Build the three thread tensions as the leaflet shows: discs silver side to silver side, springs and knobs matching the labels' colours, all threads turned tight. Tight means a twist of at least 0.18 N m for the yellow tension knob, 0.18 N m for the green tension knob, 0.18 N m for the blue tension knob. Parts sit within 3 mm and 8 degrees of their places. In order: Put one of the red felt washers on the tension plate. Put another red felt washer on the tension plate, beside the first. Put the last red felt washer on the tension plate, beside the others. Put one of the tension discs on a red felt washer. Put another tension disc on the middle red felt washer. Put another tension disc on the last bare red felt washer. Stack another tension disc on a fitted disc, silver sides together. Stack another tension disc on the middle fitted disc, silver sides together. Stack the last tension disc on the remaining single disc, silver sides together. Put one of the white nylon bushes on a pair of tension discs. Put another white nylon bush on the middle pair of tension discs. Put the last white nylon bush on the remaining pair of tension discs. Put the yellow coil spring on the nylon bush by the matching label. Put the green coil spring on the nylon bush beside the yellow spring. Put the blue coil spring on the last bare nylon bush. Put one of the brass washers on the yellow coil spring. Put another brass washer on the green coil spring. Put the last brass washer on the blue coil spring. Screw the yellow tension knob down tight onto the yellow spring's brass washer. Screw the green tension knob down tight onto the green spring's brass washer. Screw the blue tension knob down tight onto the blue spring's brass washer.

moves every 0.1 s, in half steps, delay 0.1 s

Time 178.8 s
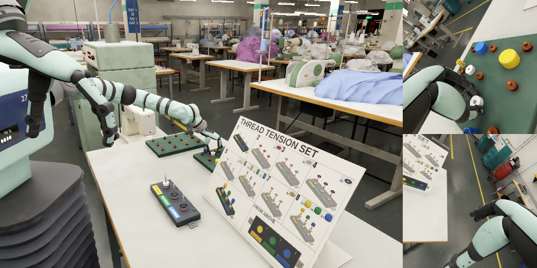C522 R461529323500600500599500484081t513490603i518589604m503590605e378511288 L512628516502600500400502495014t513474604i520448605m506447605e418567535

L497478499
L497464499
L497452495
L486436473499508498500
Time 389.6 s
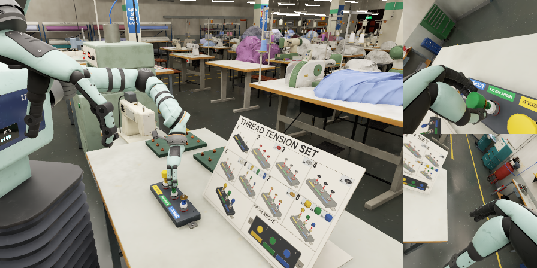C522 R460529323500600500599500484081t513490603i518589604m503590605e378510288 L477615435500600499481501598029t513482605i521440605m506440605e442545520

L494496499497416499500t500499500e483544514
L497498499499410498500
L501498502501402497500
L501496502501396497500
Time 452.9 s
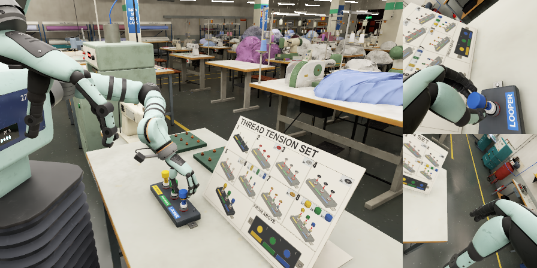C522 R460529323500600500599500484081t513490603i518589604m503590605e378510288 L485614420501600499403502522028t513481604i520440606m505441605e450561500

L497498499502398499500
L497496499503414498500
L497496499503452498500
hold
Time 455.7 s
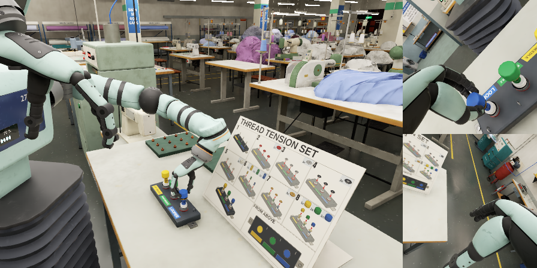C522 R461529322500600500599500484081t513490603i518589604m503590605e378510288 L485614420498600498589503546018t514476604i521446606m506445606e456559477

Lt499489497i498506498m499507497
Lt499492498i499504499m500505498
L498496501500498500500t500496499i500502499m500503499
L498496501500494500500t501500500i501500500m501500500
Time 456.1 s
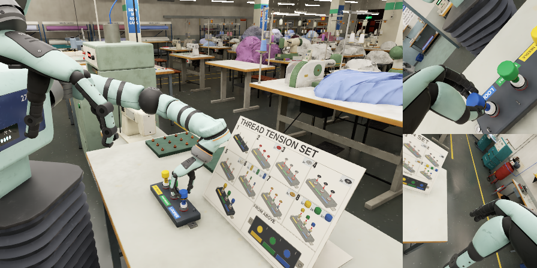C522 R460529323500600500599500484081t513490603i518589604m503590605e378510288 L485614420498600499589503546019t513477604i520445606m505444606e456559476

L498496501500468500500t500501500i500499500m500499500
L497496502500430500500t500501500i500499500m500499500
L498498504500408500500t500502500i500498500m500498500
L498498504497402499500t500503500i500497500m500497500
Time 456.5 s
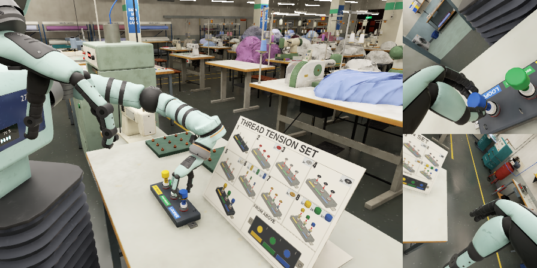C522 R461529323500600500599500484081t513490603i518589604m503590605e378510288 L485614420499600499560501580024t513479605i521443606m505442606e454560490

L497496502497400499500
L497496502497400499500t500501500i500497500
L497498502499402498500i499499500
L496498501498404501500
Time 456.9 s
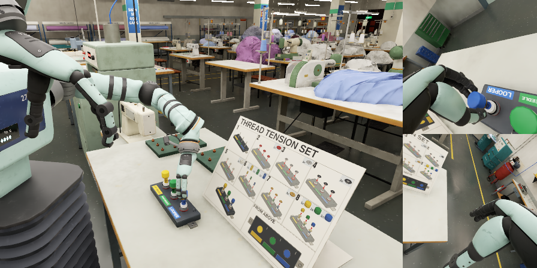C522 R460529323500600500599500484081t513490603i518589604m503590605e378511288 L485614420501600499489501599028t513481605i521440606m505440606e449556505

L496498501498406501500
L494498499497408499500t499500500
L497496499499406498500
L500496500499402498500
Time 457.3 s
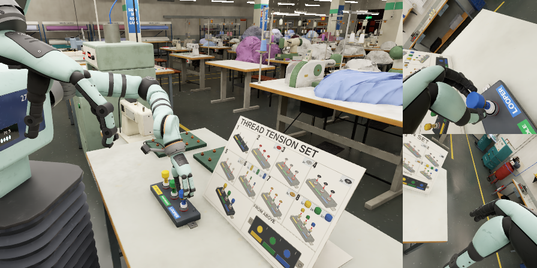C522 R460529323500600500599500484081t513490603i518589604m503590605e378511288 L485614420501600499427501568028t513481605i520440606m505440606e448557507

L500496500501400497500
L497496499501400497500
L497498499501400497500
L497498499503400498500e519516412
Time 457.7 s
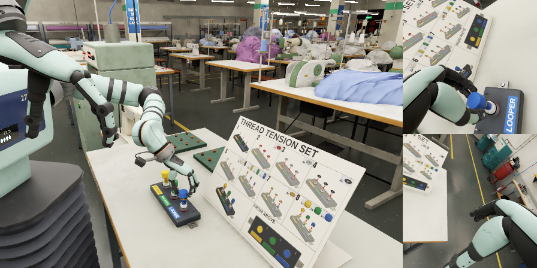C522 R461529323500600500599500484081t513490603i518589604m503590605e378510288 L485614420502600499400502499028t512481605i520440606m505440606e451564495

L497496499503420498500
L498496501503460498500
hold
hold
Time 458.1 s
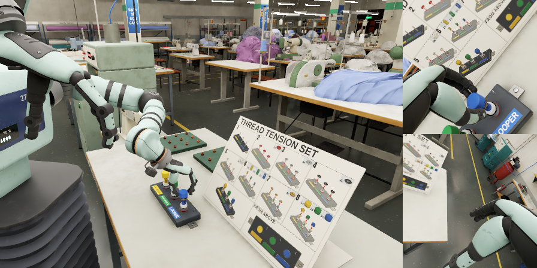C522 R461529322500600500599500484081t513490603i518589604m503590605e378510288 L485614419503600501407503463028t512481605i520440606m505440606e453564485

hold
L498496501
Lt500495500i500506500m500506500
L498498501500504500500
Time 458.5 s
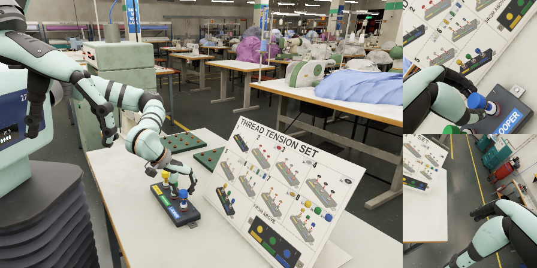C522 R460529323500600500599500484081t513490603i518589604m503590605e378510288 L485614419503600501407503464026t512480605i520441606m505441606e453564485

L498498501500514500500i500503499m500503499
L498498504500526500500t501487497i499505498m500505497
L498498504500546500500t502479493i499509497m499508496
L499498503498578501500t502476491i499511496m499510495
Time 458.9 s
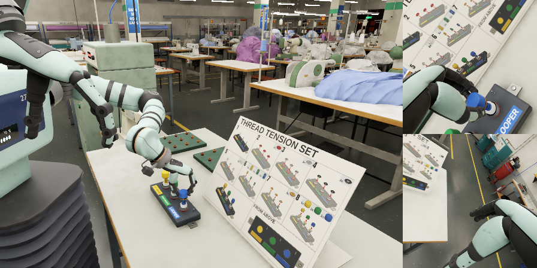C522 R460529323500600500599500484081t513490603i518589604m503590605e378510288 L485615419503600501401503484019t513477605i520445605m505445605e452564490

L499496503498600501500t502476491i499512496
L499496503500608500500t502477491
L499496503500608500500e486462561
L499496503498606501500t502478491
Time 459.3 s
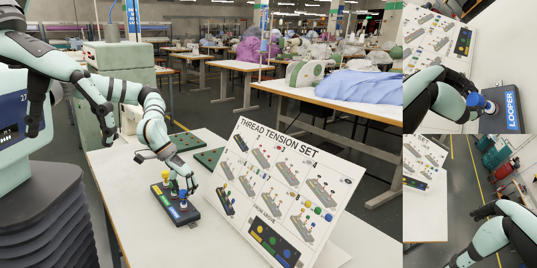C522 R460529323500600500599500484081t513490603i518589604m503590605e378510288 L485615420502600500419501558018t513476604i521445605m504445604e448559505

L498496501497602502500t501480492i498511497m500508497
L499496503497596499500
L501496502497594499500
L501496502498600501500
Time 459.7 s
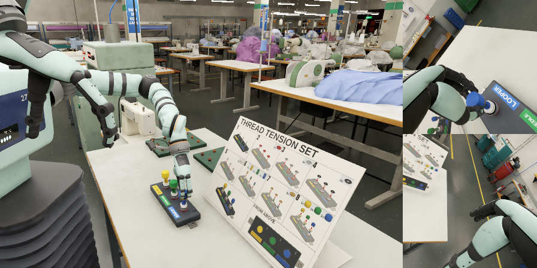C522 R460529323500600500599500484081t513490603i518589604m503590605e378510288 L485615420501600499480501598018t513475604i520444605m504445604e449553506

L500496500498606501500
L500496500498608501500
L497494499498608501500
L497494499498608501500
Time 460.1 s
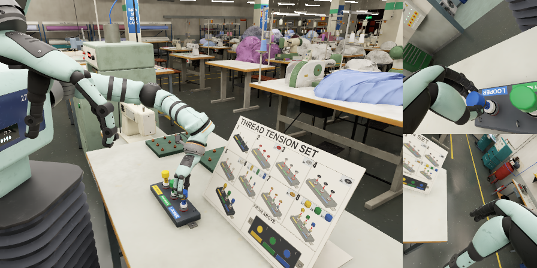C522 R461529323500600500599500484081t513490603i518589604m503590605e378510288 L485615420499600498557502582018t512475604i520444605m504445605e453559492

L497494499500602500500
L496494501502562499500
L496494501502522499500
hold
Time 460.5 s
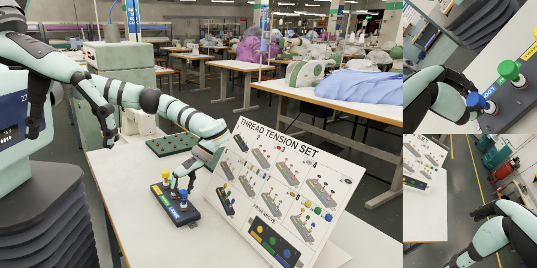C522 R461529322500600500599500484081t513490603i518589604m503590605e378510288 L485615420498600498588503547018t512476604i520445605m504445605e456559477

hold
L497494502500496500500t501485495i498509497m501506497
L497494502500486500500t500495499i499503499m500502499
L497494502500454500500t500501500i500499500m500499500
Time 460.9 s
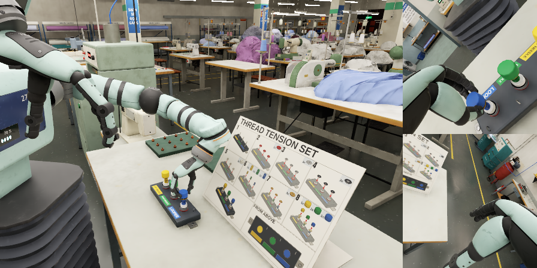C522 R461529323500600500599500484081t513490603i518589604m503590605e378510288 L485615420498600499586503550019t512476604i520445605m505444605e456559478

L497496502500420500500
L497496502500404500500t501501500i500498500m500498500
L498496504500400500500t501501500i500497500m500498500
L498496504497402499500
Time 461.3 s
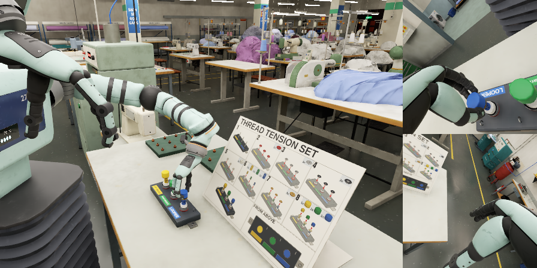C522 R460529323500600500599500484081t513490603i518589604m503590605e378510288 L485614420499600499536501593024t512479604i520442605m505442605e452560497

L498498501497402499500
L498500501499402498500
L496498501499406498500t500501500
L493496500497408499500m500499500
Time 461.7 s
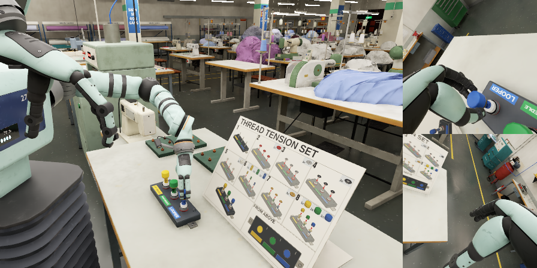C522 R460529323500600500599500484081t513490603i518589604m503590605e378510288 L485615420501600499464501593026t512479604i520441605m505442605e449554507

L494498499497408499500t500501500
L500498500499404498500m501499500
L502496499499400498500
L500496500501400497500
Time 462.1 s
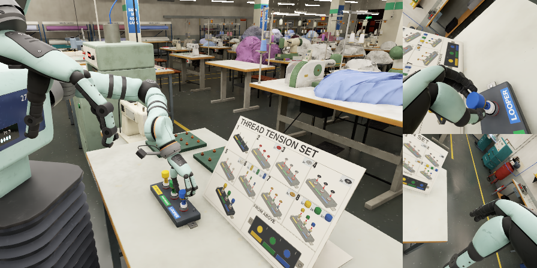C522 R460529323500600500599500484081t513490603i518589604m503590605e378510288 L485615420501600498411502546027t512480604i520441605m505441605e449559504

L498496501502400499500e521524428
L498498501502400499500
L497498499503404498500
L497496499505436497500
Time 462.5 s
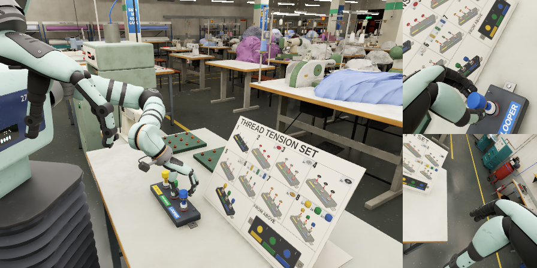C522 R461529323500600500599500484081t513490603i518589604m503590605e378511288 L485615420502600499404502474027t512480604i520441605m506440605e453564488

L498496501504476499500
L499498503503496501500
hold
Li500502500m500501500
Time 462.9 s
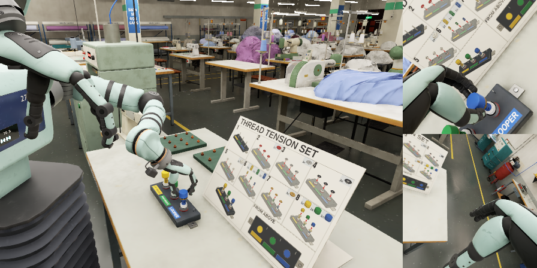C522 R460529323500600500599500484081t513490603i518589604m503590605e378511288 L485615419502600501407503463027t512480604i520441605m506440605e453564485

L498496501500502500500t500496500i500505500m500504500
L498496501500506500500
L498496501500518500500i500504500m500504500
L497498502500532500500t501491498i499505499m500504499
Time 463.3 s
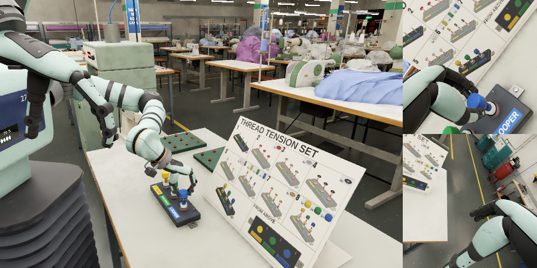C522 R460529322500600500599500484081t513490603i518589604m503590605e378511288 L485614419502600501405503470022t512479604i520445606m506443605e453564486

L498498504500560500500t503477492i498511496m499510496e491492550
L498498504500588500500t503469486i498515494m499514493
L498496504498602501500t502469485i498515494m499514493
L499496506498606501500t501470487
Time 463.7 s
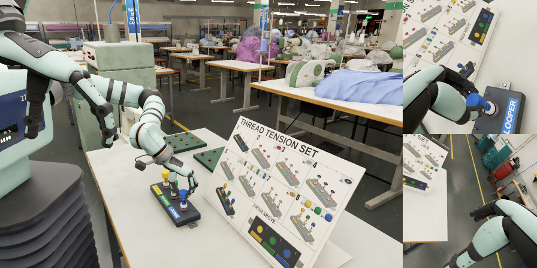C522 R460529323500600500599500484081t513490603i518589604m503590605e378510288 L485615419502600500404502528016t515475603i520447605m505445604e450562500

L499496506498606501500t501473488i497513495m500513494
L499496506498604501500t500475489i498512496m500512495e495454535
L501496504497600499500t499479492i498510497m500510496
L502496503497594499500t499482493i499509497m500510496
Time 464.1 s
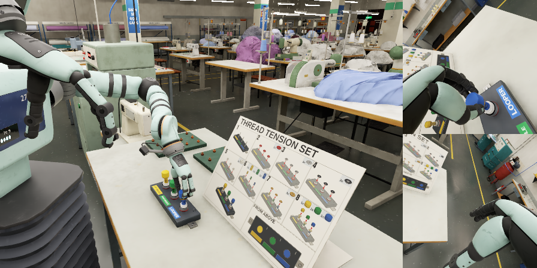C522 R461529323500600500599500484081t513490603i518589604m503590605e378510288 L485615420501600499452501588017t514475604i520446605m505444604e449553508

L503496505498594501500t498483494i498508497m500509497
L504496502498600501500t498485494m500508497
L501496502498606501500t498485495
L501494502498608501500t498482493i499510497m500510496
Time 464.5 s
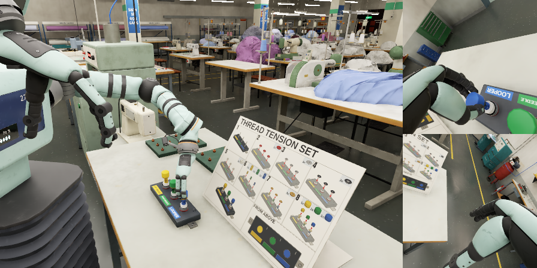C522 R460529323500600500599500484081t513490603i518589604m503590605e378510288 L485615420500600498526502597018t514475603i520445605m505444604e451557500

L500494500499606503500t499477491i498513496m500513495
L500494500500606500500t499475489i498514495m499514494
L499494498500588500500t499476490
L499494498502546499500
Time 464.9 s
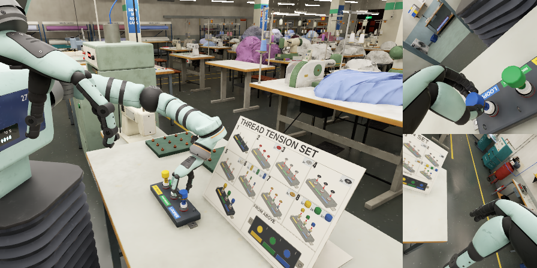C522 R461529323500600500599500484081t513490603i518589604m503590605e378510288 L485615420498600498585503553017t513475603i520446605m504444604e455559480

Li498512496m500513495
hold
Lt499478491i498511496m501512495
L497494499500498500500t499487496i499506498m500507497
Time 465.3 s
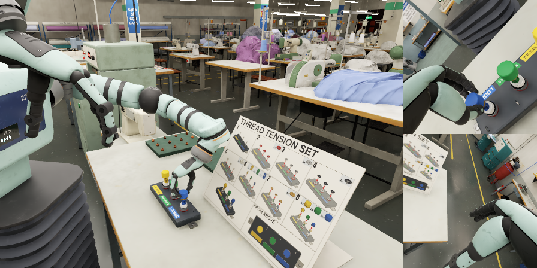C522 R460529323500600500599500484081t513490603i518589604m503590605e378510288 L485615420498600499587502549017t513475603i520446605m505444604e456559477

L497494499500494500500t500499500i500501500m499501500
L497494499500476500500t500501500i500499500m499499500
L497494499500438500500t500501500i500499500m500499500
L498496501500412500500t500501500i500498500m500498500
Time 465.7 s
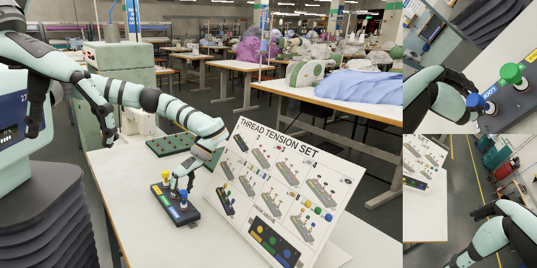C522 R461529322500600500599500484081t513490603i518589604m503590605e378510288 L485615420499600499574502567022t513478604i521444605m504443605e455559485

L499496503498404501500
L497496502498402501500m500499500
L497496502497400499500t500500499i499500499m500501499
L498496501499402498500
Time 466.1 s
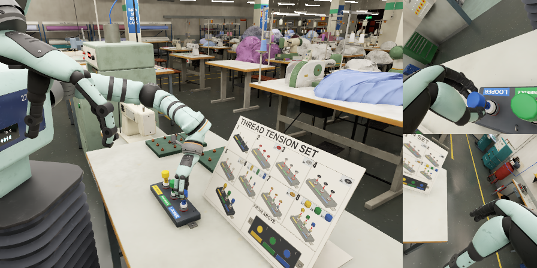C522 R460529323500600500599500484081t513490603i518589604m503590605e378510288 L485615420500600499509501600024t513478604i521442605m504442605e450558503

L498498501498404501500m500501500
L496498501498406501500
L494498499497408499500
L497496499499406498500i500501500
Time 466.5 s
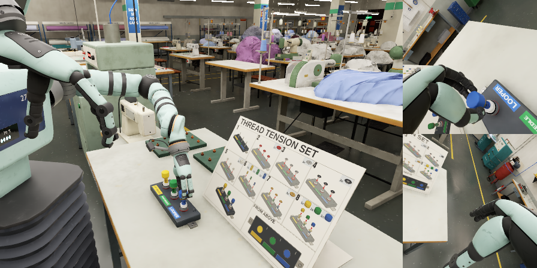C522 R460529323500600500599500484081t513490603i518589604m503590605e378510288 L485615420501600499442501582024t513479603i520442604m504442605e448554508

L498494501499402498500
L500496500499402498500
L499498498501402497500
L499496498503400498500
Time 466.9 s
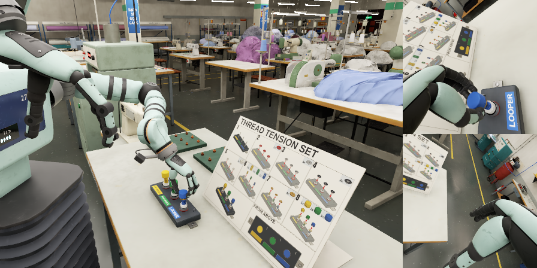C522 R460529323500600500599500484081t513490603i518589604m503590605e378510288 L485615420501600499402502522024t513479603i520443604m504442605e450561499

L499496498503400498500e521514413
L497496499503414498500
L498496501503452498500
Lt501499500
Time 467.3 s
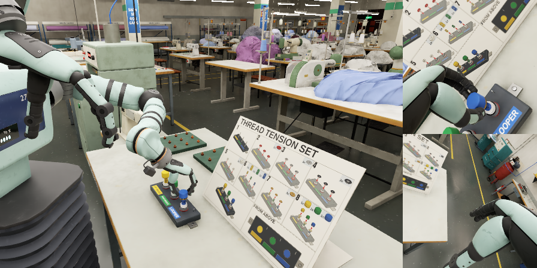C522 R461529322500600500599500484081t513490603i518589604m503590605e378510288 L485615419502600501407502464024t513479603i520443604m504442605e454563485

L499496503502498499500
hold
Lt500503501i500501501m501502501
L497498502500504500500i500502501m501503501
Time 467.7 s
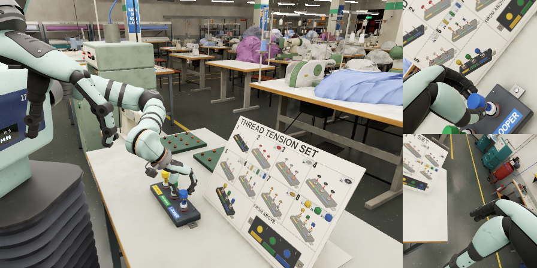C522 R460529323500600500599500484081t513490603i518589604m503590605e378510288 L485614419503600501407503464025t513480604i520443605m505443605e454563484

L497498502500512500500t499502501i500503501
L497496502500522500500t500494500i500501500m500502499
L497496502498540501500t501481496i499507498m500508497
L498498504498572501500t503469489i498513495m499514494
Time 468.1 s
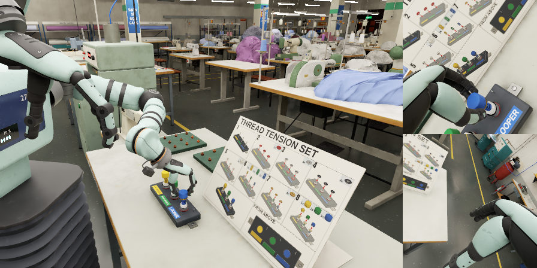C522 R461529323500600500599500484081t513490603i518589604m503590605e378510288 L485615419502600501402502481020t513478604i520445605m505445605e453563489

L499498503500596500500t504467485i498516494m499516492
L498496501500604500500t503470486i498515494e482472576
L498496501498606501500t503470487i498516494m500515493
L498496501498606501500t502474489i498515495m500514494
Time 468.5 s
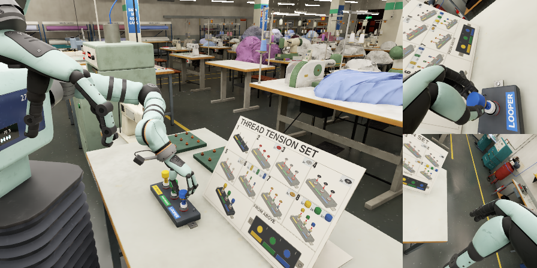C522 R460529323500600500599500484081t513490603i518589604m503590605e378510288 L485615420502600500416501554017t513476604i520445605m504446605e449558504

L497496502498602501500t502477491i498513496m500513495
L497496502498598501500t502481493i498510497m500510496
L499496503498592501500t501487496i498508498m501508497
L501496502498594501500t501490497i499506498m501507497
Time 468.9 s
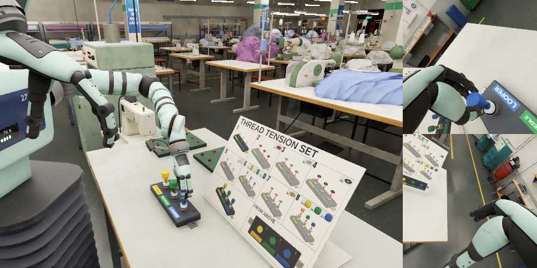C522 R461529323500600500599500484081t513490603i518589604m503590605e378510288 L485615420501600499475501597018t513476604i520445605m505446605e449552506

L498496501498604501500t500491498i499506499m500506498
L498496501498608501500t500490497i499507498m500507497
L498496501498608501500t500486496i499509498m500509497
L497496502500606500500t501484495i498510497m500510496
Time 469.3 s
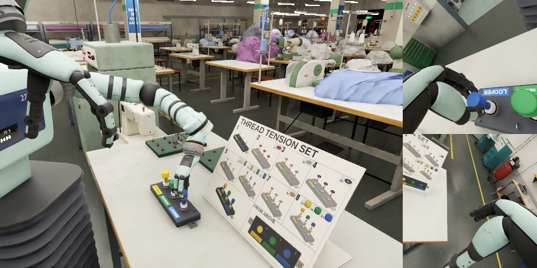C522 R461529323500600500599500484081t513490603i518589604m503590605e378510288 L485615420499600498552503585019t513477604i520445605m506445605e453559493

L497496502500604500500t501483495i498511497
L497494502502570499500t501484495i498510497
L497494502502528499500
hold
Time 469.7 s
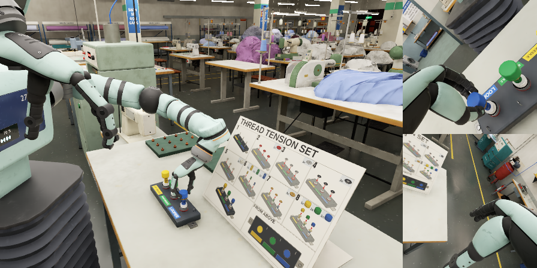C522 R461529322500600500599500484081t513490603i518589604m503590605e378510288 L485615419498600498588503548019t513477604i520445605m506446605e456558478

Lt501485496i499508498m499508497
Lt501487496i499507498m499507497
L498496504502496499500t500495499i500503499m500503499
L498496504502490499500t500501500i500499500m501500500
